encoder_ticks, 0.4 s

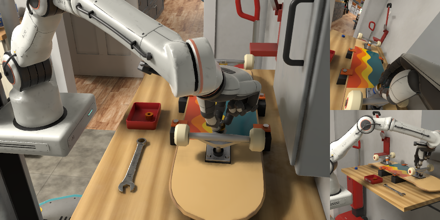R joints 36 39 67 14 110 -138, 643 -199 142, 2 27 -96, 47 85 25, 10, tips 21 50 176, 34 81 178, 9 82 178, -14 57 93, -30 56 84. Torso joints 492. Base. Camera 647 -903 573, -16 85 -50, 99 16 -4
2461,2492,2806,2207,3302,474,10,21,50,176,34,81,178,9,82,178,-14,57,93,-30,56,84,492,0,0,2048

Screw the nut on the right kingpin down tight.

2458,2304,3076,2406,2886,886,0,24,75,167,32,71,174,8,71,172,-14,57,86,-29,58,78,492,0,0,2048
